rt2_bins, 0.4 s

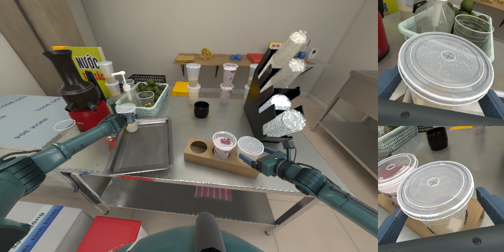R 519 -220 127, 80 44 -39, 48 -87 0, 106. L 712 428 142, 90 24 -37, 25 -97 -2, 102. Base. Head 6 39. Camera 115 10 579, 77 9 -63, 11 -99 0

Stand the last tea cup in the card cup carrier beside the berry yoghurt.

0 82 102 156 128 128 128 10 128 128 128 128 128 128 30 128 128 128 128 128
